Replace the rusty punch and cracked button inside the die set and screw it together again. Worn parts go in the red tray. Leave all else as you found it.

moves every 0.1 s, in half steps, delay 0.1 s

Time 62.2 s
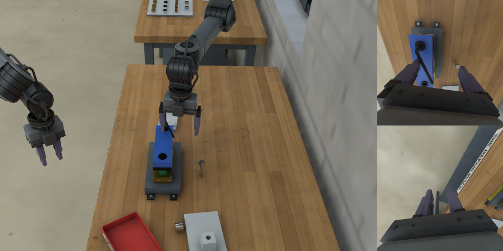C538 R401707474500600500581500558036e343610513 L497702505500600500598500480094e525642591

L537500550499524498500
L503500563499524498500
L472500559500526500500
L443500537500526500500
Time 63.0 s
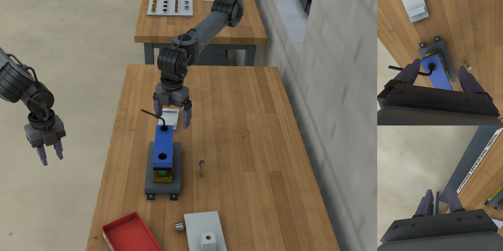C538 R401707475500600500581500558036e343610513 L484702513501600500583499444094e530642591

L490498418501524502500
L521498426500526500500
L548498445500526500500
L564500477498524501500
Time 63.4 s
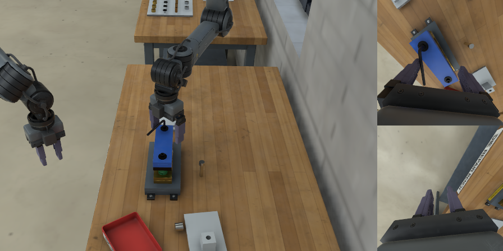C538 R401707474500600500581500558036e343610513 L487701498500600500571500429094e521644581

L565500508498524501500
L548500540500526500500
L523500561500526500500
L488502573499524498500
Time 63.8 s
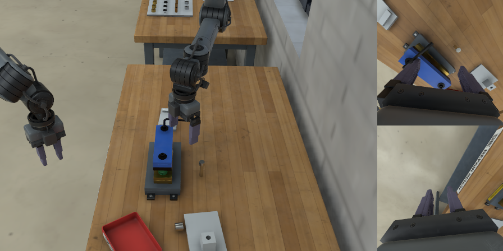C538 R401707474500600500581500558036e343610513 L497701505499600500556500417094e522642592

L455500570499524498460
L423500546502526499460
L404500518503524501460
L433500501500514500500
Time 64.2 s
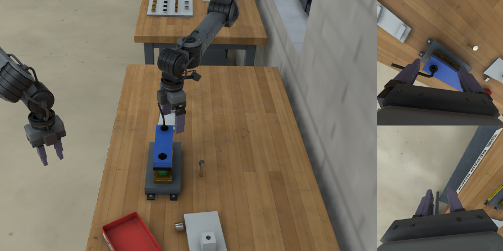C538 R401707475500600500581500558036e343610513 L485701515500600500541500409094e528641595

L478500500498504501460
L501500502501500502460
L500500500501500502460
L497500499500500500460
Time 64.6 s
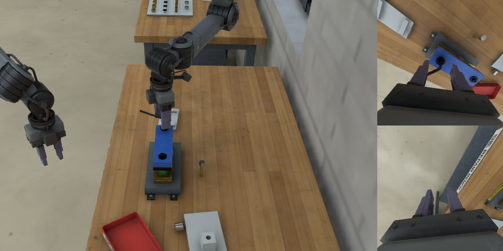C538 R401707475500600500581500558036e343610513 L479701515500600500537500407047e528642591

L502500499500500500460
L501500497500500500467
hold
hold
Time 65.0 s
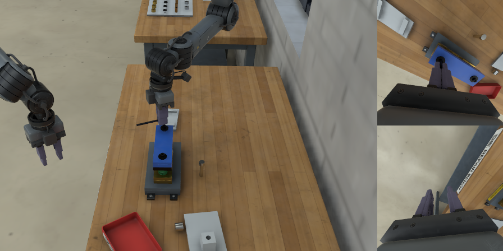C538 R401707474500600500581500558036e343610513 L479701515500600500537500407005e528642591

L500498500
hold
L500500500
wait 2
L501500497500454500500
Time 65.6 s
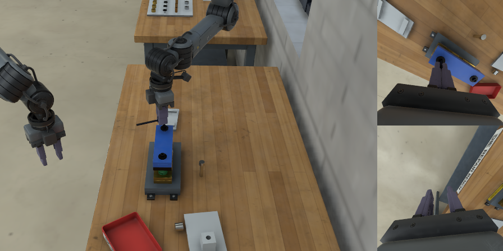C538 R401707474500600500581500558036e343610513 L479701515500600500537500407005e528642591

L503500493500406500500
L504500495500392500500
L504500495498392501500
L505500497498392501500
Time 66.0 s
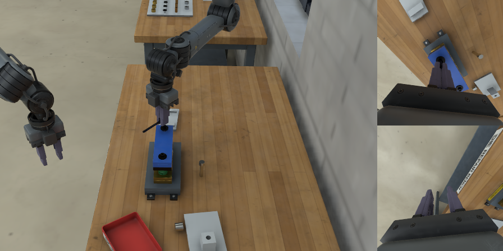C538 R401707475500600500581500558036e343610513 L480701514500600500586500449005e530642589

L506500498500392500500
L506500498500392500500
L507500500499392498500
L506500501499392498500
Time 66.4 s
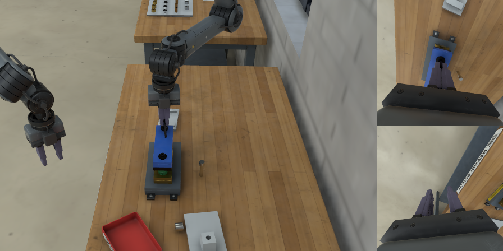C538 R401707475500600500581500558036e343610513 L481701514500600500595500530005e532642587

L507500503500392500500
L505500504500392500500
L503498505500400500500
L502494503500438500500
